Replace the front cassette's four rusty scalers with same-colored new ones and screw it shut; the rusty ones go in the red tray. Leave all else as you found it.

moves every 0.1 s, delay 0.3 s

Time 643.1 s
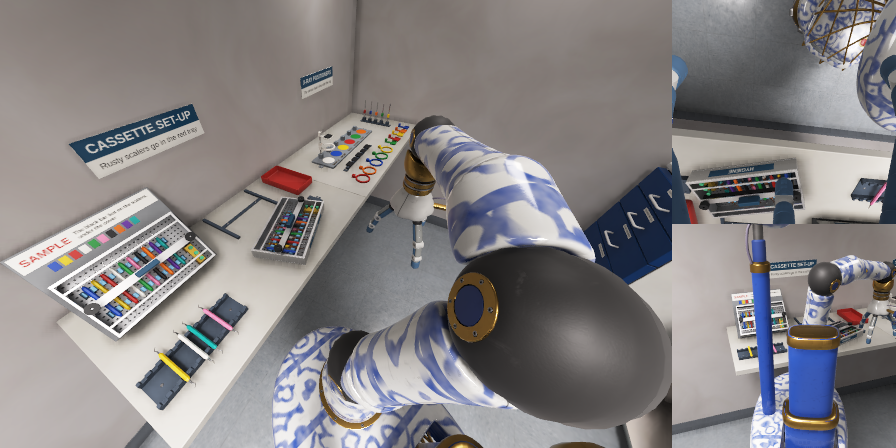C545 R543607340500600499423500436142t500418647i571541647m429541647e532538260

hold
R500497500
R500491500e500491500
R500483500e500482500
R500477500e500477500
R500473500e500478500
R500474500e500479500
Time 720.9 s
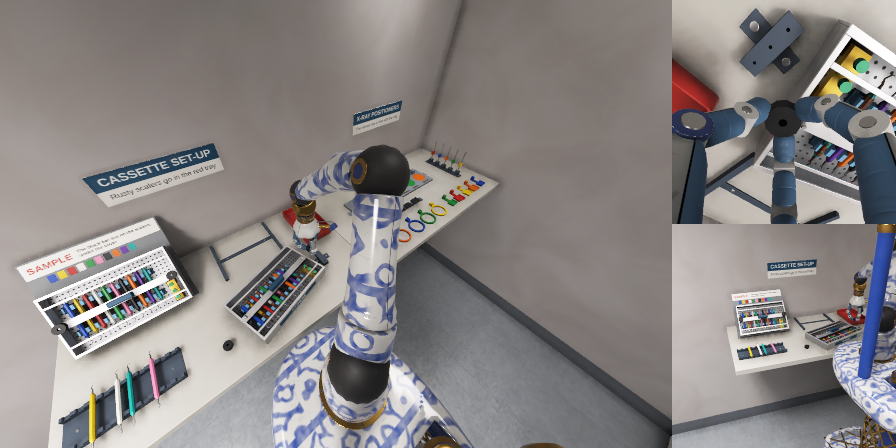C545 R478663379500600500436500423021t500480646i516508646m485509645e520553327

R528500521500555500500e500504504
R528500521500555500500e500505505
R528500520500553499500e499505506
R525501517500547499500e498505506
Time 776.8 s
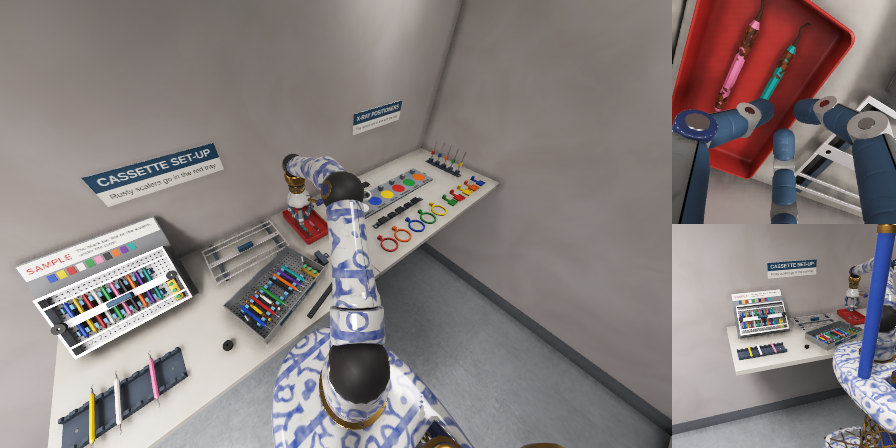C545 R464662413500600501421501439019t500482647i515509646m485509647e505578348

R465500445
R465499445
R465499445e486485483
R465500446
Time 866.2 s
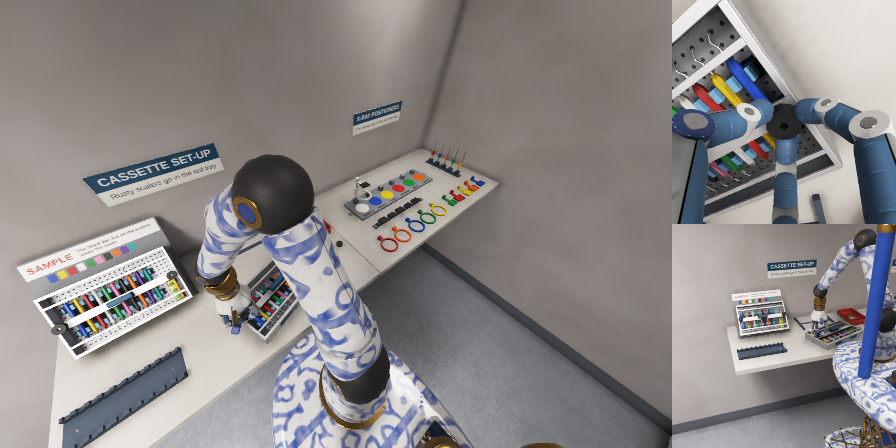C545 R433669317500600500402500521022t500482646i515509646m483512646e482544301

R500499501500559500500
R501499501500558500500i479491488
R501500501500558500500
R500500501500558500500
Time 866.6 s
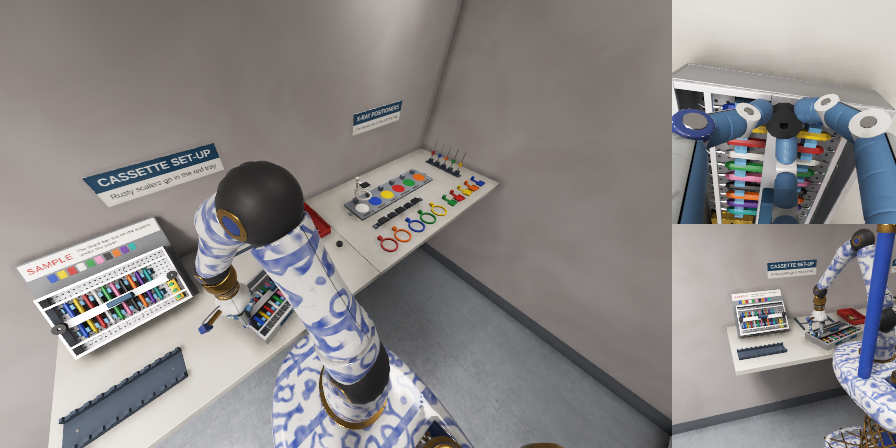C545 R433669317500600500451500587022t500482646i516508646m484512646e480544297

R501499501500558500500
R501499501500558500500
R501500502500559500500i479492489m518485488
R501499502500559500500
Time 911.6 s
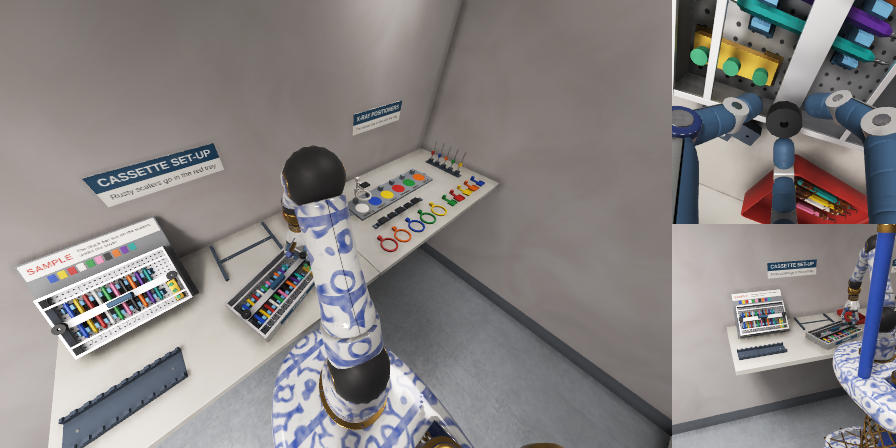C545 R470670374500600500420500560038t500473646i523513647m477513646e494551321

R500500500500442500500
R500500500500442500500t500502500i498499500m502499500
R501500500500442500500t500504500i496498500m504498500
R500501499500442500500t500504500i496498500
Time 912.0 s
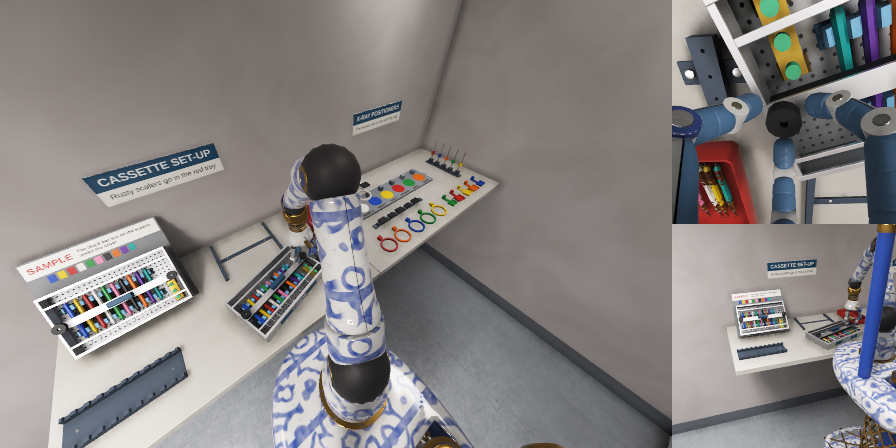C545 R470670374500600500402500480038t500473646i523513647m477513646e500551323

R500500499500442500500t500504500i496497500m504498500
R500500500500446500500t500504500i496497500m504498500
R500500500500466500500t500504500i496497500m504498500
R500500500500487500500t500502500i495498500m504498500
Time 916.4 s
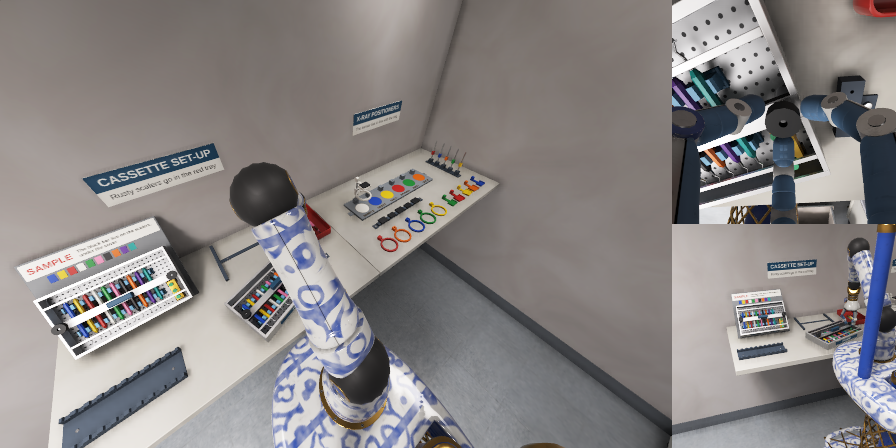C545 R470670374501600500598499517034t500474646i521512646m479512646e476553314

R500500500500442500500
R500500500499442499500
R500500500499442499500
R500500500500442500500
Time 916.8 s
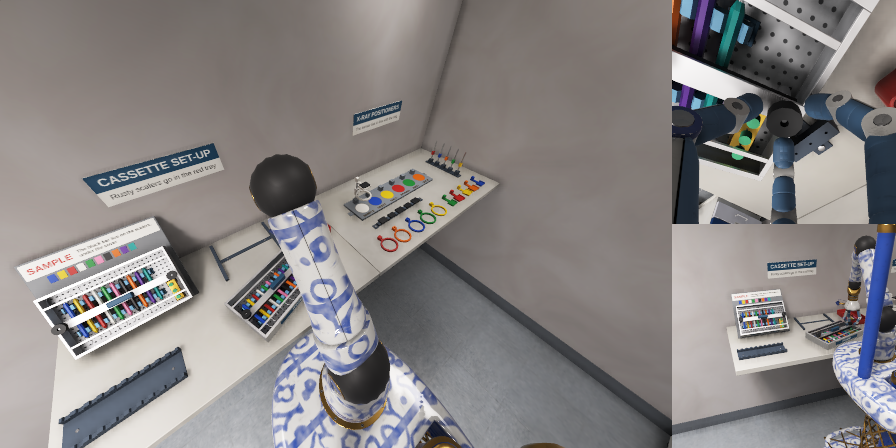C545 R470670374500600500552500585037t500473646i523513646m477513647e483551316

R500500500500442500500
R500499500500442500500
R500500500500442500500
R500500500500442500500
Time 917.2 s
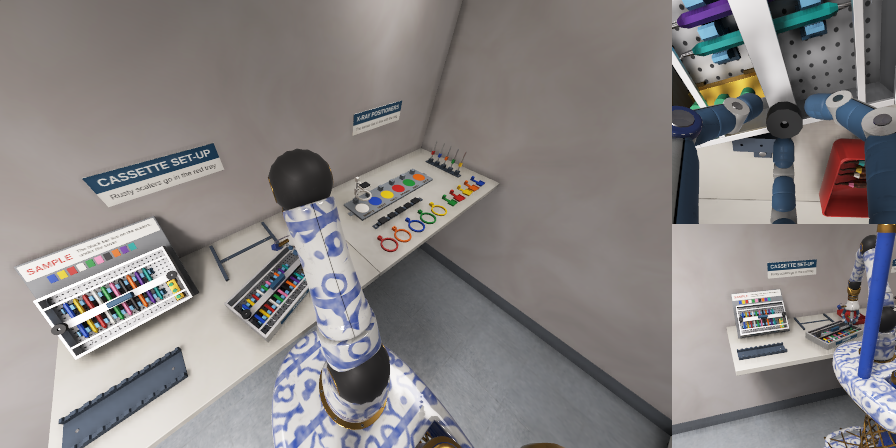C545 R470670374500600500471500596037t500473646i523513646m477513647e489551319

R500500500500442499500
R500500500500442499500
R500500499500442500500
R500500499499443500500
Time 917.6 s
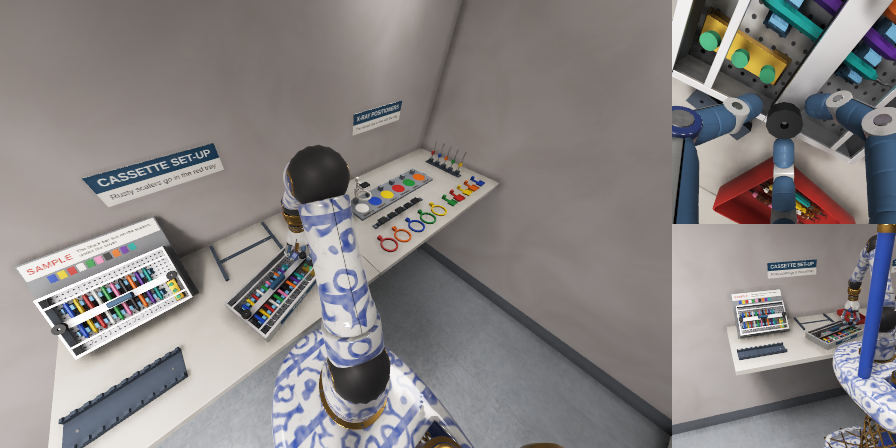C545 R470670374500600500409500542037t500473646i523513646m477513647e495551321

R500500500500443500500t500502500i499499500m503499500
R500500500500442500500t500504500i497498500m505498500
R500500500500442500500t500504500m505497500
R500500500500442500500t500504501i497498501m505497500
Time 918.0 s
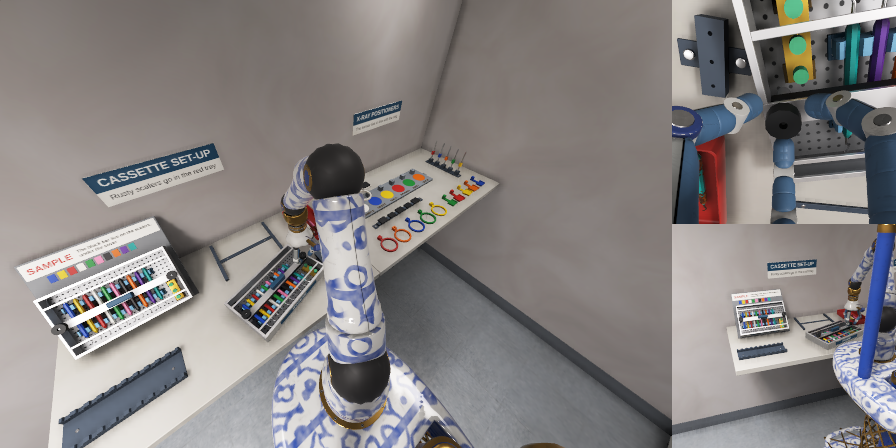C545 R470670374500600500408500460037t500473646i523513646m477513647e501551324

R500500500500446500500t500504501i497498501m505497500
R500500500500465500500t500505500i496498500m505497500
Rt500501499i495497499m501500499
R500500499500498500500t500503499i499499500m503499499
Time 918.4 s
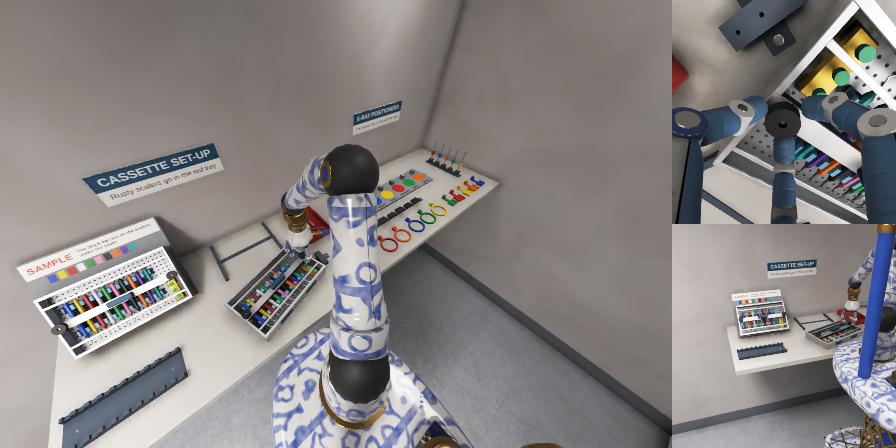C545 R470670374500600500469500405028t500478647i520512646m482510647e508553327

Rt500509497i492495496m511494495
R500500500500504500500t500515494i486492492m518491491
R500500499500525500500t500515493i484491491m519491490
R501499499500547500500i485491492
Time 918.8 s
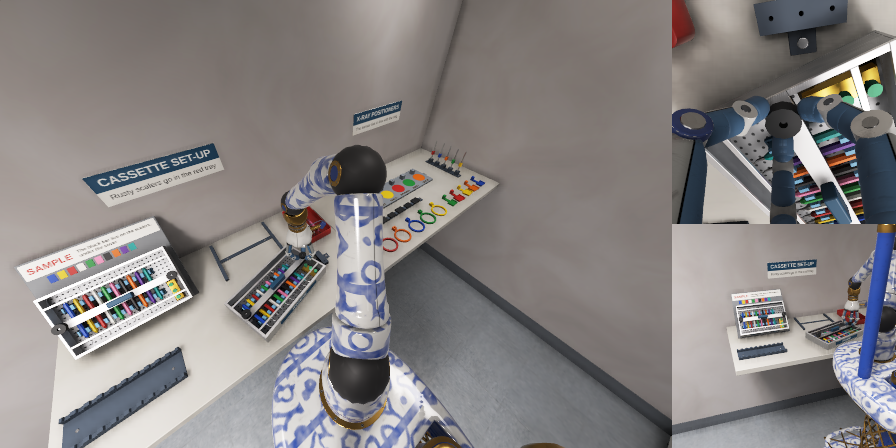C545 R470670374500600500499500400025t500479647i518510647m482509647e510554328

R501499499500559500500i484492491m517489490
R501499499500561500500t500516492i481491490m519487488
R501499499500562500500t500518491i479490488m521486486
R500499499500562500500i479490488m523486486
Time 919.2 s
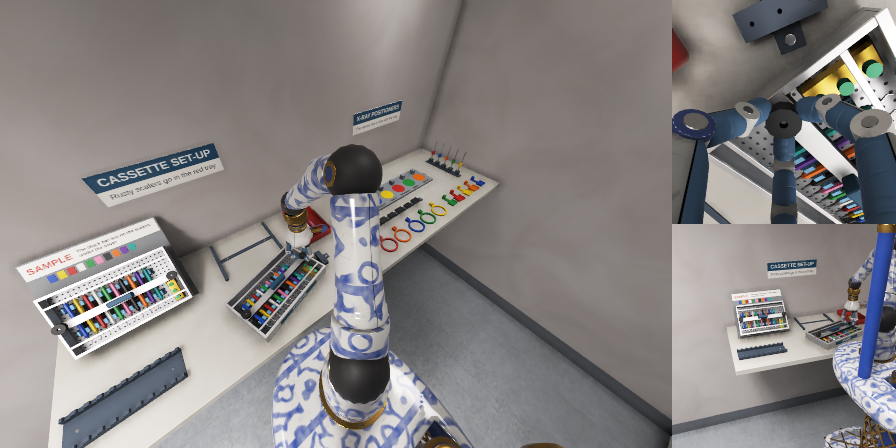C545 R470670374500600500466500406022t500481647i517509646m484509647e508553327

R500499499500562500500
R500499500500561500500
R500499500500561500500
R500498500500562500500
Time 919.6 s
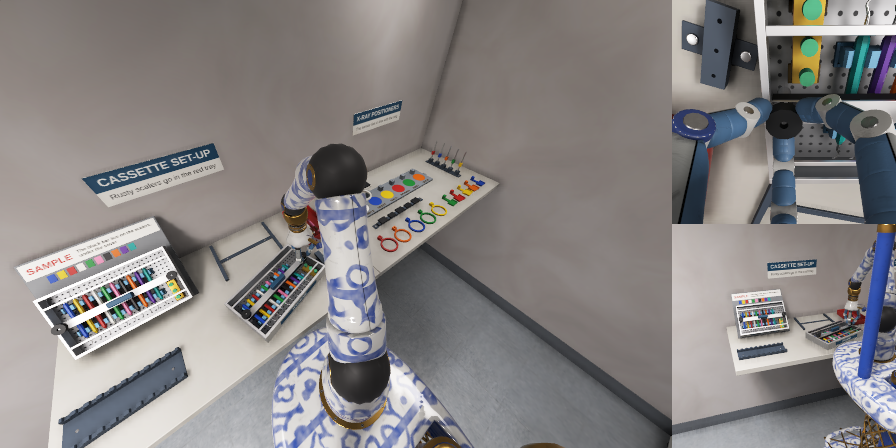C545 R470670374500600500406500466022t500481647i516509646m484509647e501551324

R500498500500561501500
R500498500500561501500
R500498500500561500500
R499498500500561500500i478490488m522485486
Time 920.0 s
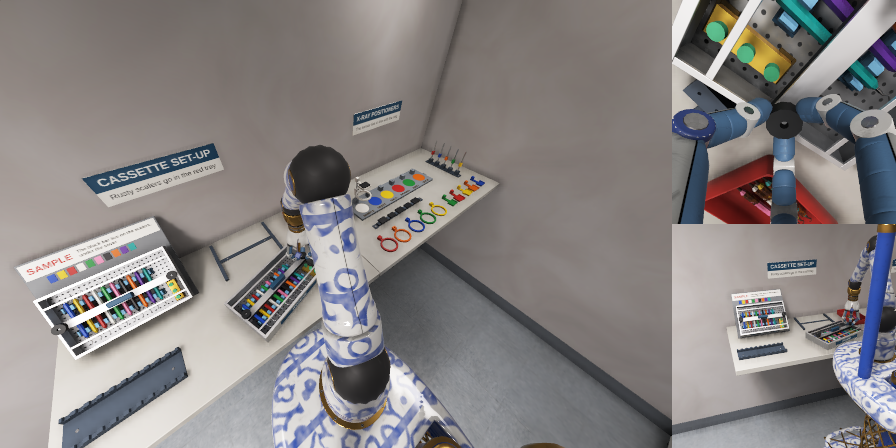C545 R470670374500600500414500552021t500481647i517509646m484509647e494551321

R499498500500561500500
R500498500500561501500
R500498500501561501500
R501498501501561500500
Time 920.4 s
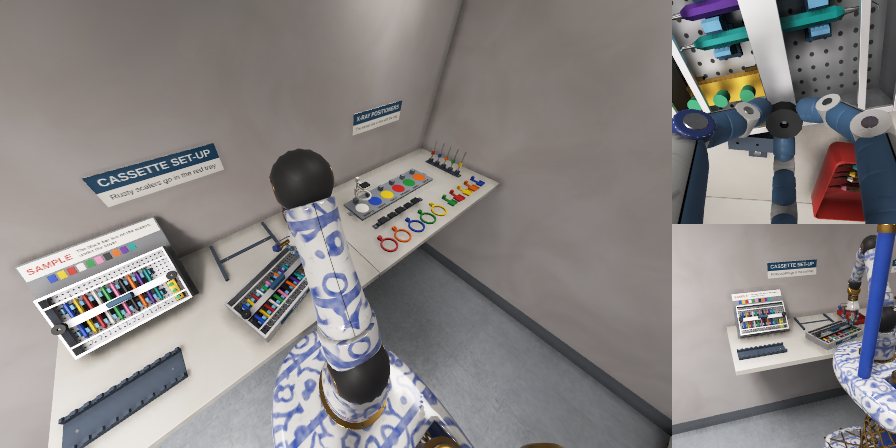C545 R470670374500600500485500599021t500481647i517509646m484509647e488551319

R501498501500561500500
R501498501500561500500
R501498500500560500500
R500498500501560500500
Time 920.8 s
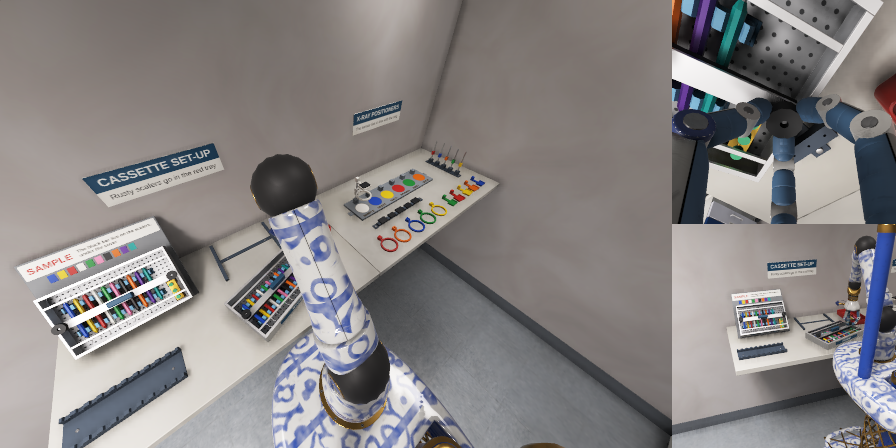C545 R470670374500600500567500574022t500481647i517509646m484509647e481552316

R500498500501561500500m521484485
R501498500501557501500t500513494i483495492m514487491
R500498500500537501500m513486491
Rt500515493i479496490m514483489
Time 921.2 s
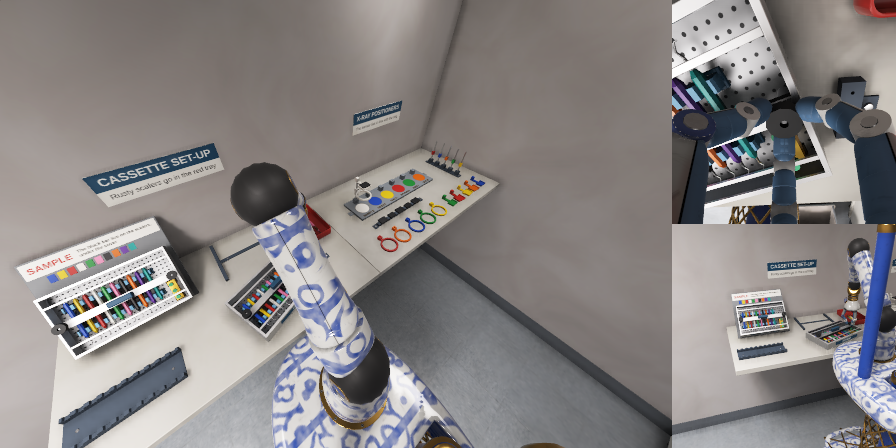C545 R470670374500600500600500495021t500481647i517509646m485509647e474554313

Rt500516492i476496488m515481488
Rt500518491i473495486m517479486
hold
Ri473496486
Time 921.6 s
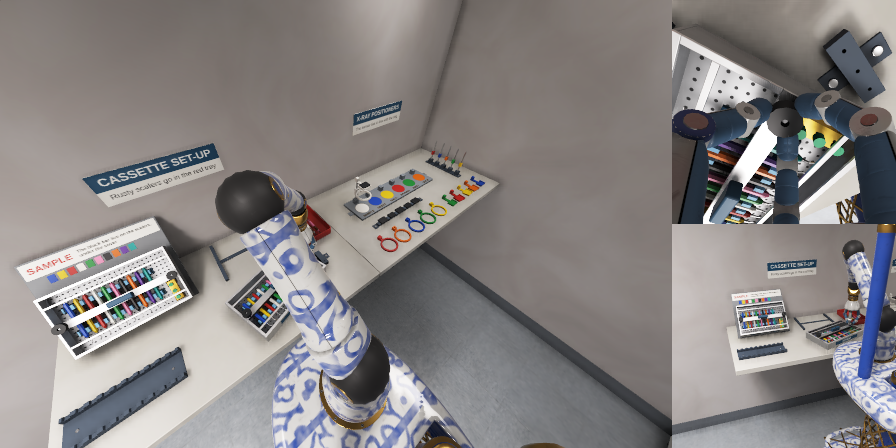C545 R470670374499600500583500444022t500481647i519507647m487511647e470556312

R500497500m517478486
R500496500
hold
hold
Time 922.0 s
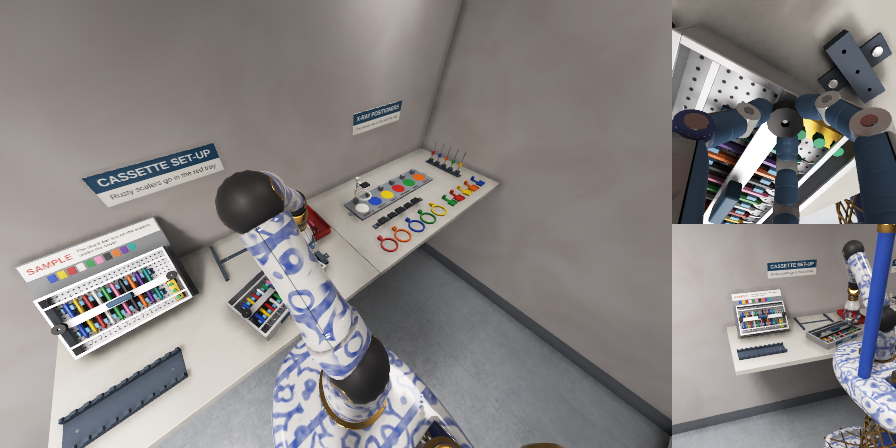C545 R470670374500600500583500445021t500482646i518507647m486511647e470556312

Ri473496486m517477485
hold
Rt500509496i487496494m510490494
Rt500501500i500499500m501500500
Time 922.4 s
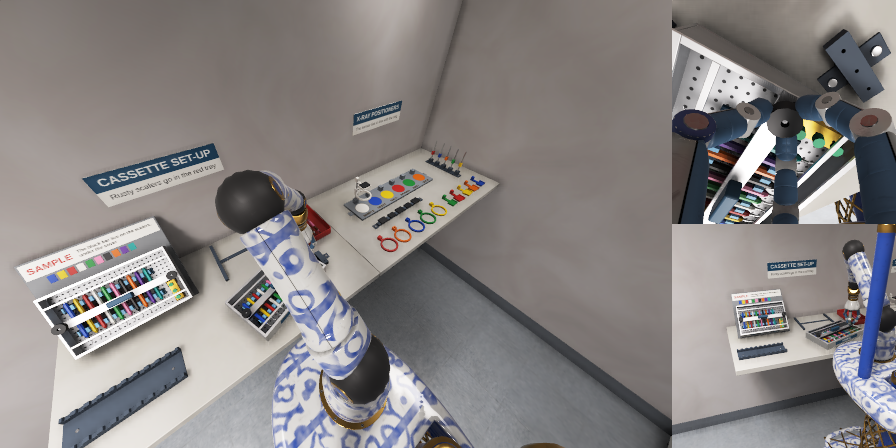C545 R470670374500600500584500445021t500482646i518508646m486511647e470556312

Rt500499500i501500500m500501500
Rt500498500i501501500m498500500
Rt500498499i501501499m498500499
Rt500498499i501502499m498500499
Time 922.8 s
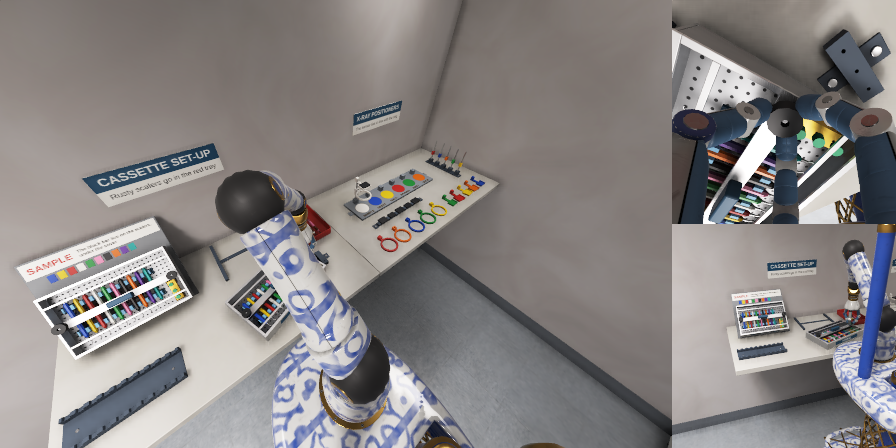C545 R470670374500600500583500445023t500481647i519508647m485511647e470556312

Rt500493500i505505500m492503500
Rm493503500
Ri503503500m494502500
Ri500501500
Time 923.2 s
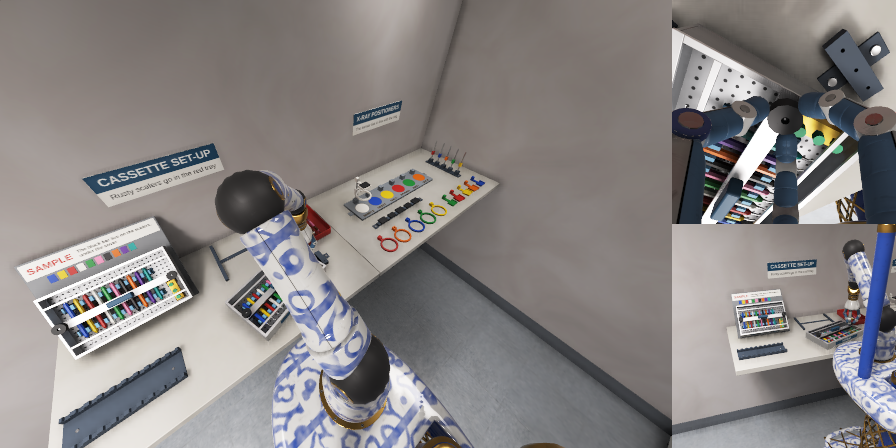C545 R470670375500600500583500444028t500478646i521509646m483512647e470555311

hold
hold
hold
hold
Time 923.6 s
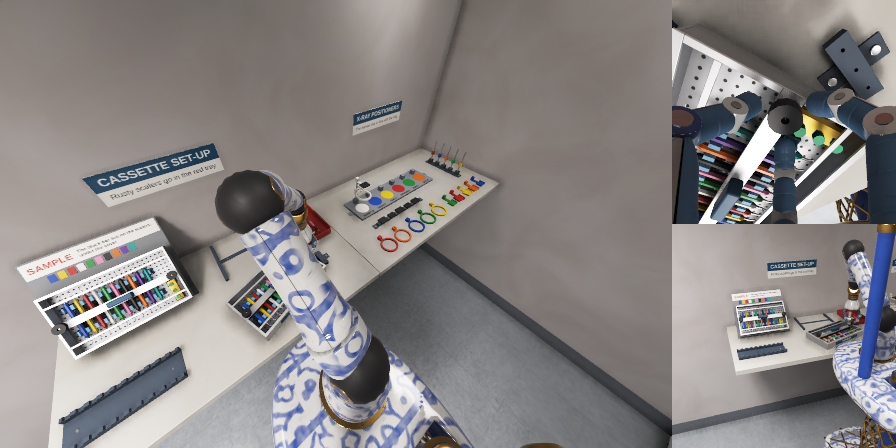C545 R470670374500600500583500444040t500472647i524513647m476515647e470555311

hold
Rm500499500
R500501500
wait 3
R501490500
R501481500500498500500t500498500i502502500m498501500
R500478500500491500500t500492500i507504500m493504500
R500479500500482499500t500487500i511507500m489507500
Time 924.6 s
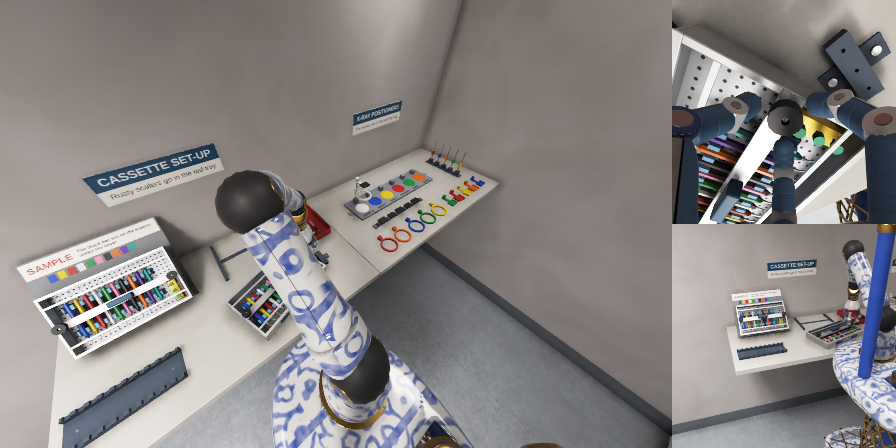C545 R470670374500600500583500444040t500472647i524513647m476514647e470556312

R500478500500471499500
R500476499500462500500
R500474500500456500500
R500473500500453500500
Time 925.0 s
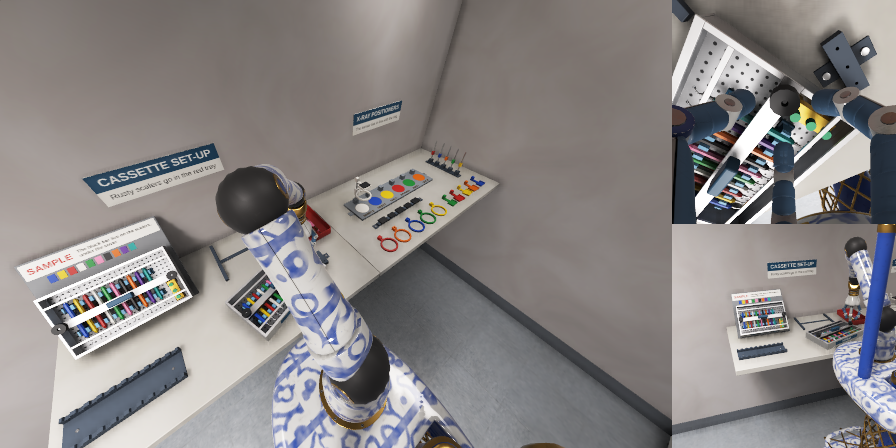C545 R470662375500600500590500456054t500465647i530517647m470517647e473552308

R500475500500457499500
R500479500499464499500
R500484500499473500500
R500489501500481500500
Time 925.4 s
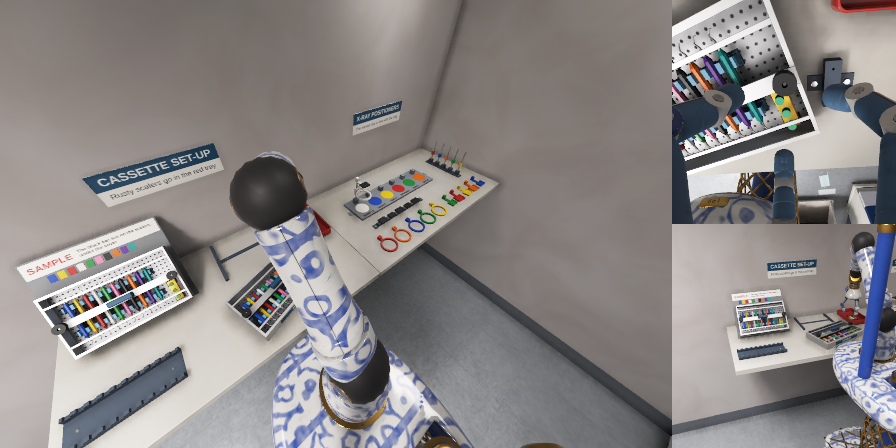C545 R470651374500600501599500515066t500459647i535521647m465521647e481546305

R500494500500490500500
hold
hold
R500500500500500500500
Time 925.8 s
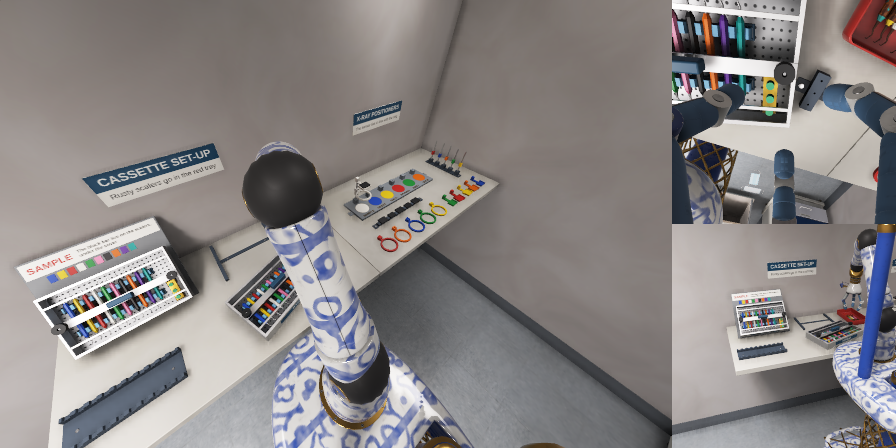C545 R470644374500600500584500554066t500459647i535521647m464521647e485544304

R500500500
hold
hold
hold
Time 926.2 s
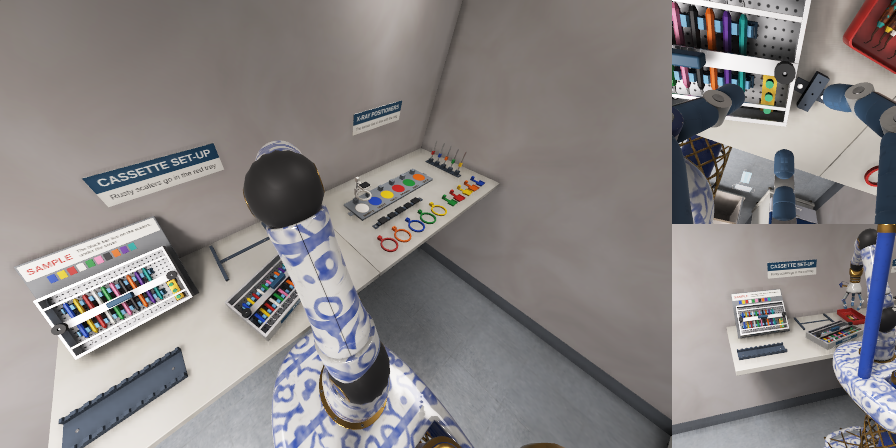C545 R470644374500600500582500557066t500459647i535521647m464521647e486544304

hold
hold
hold
hold
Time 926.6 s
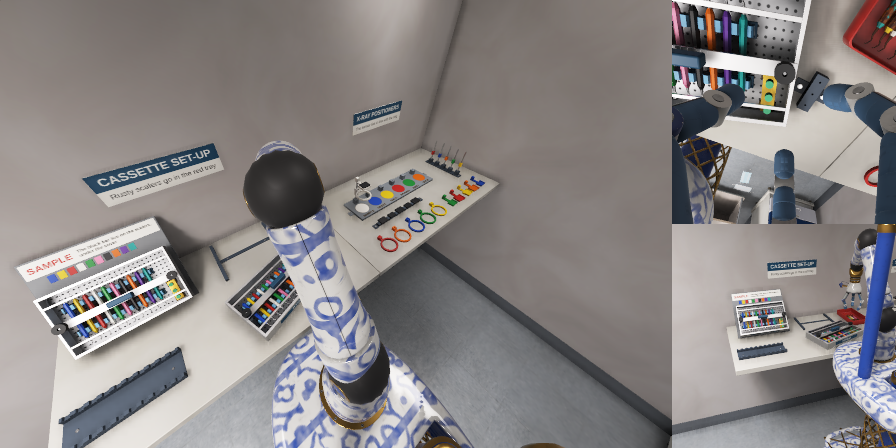C545 R470644374500600500582500557066t500459647i535521647m464521647e486544304

hold
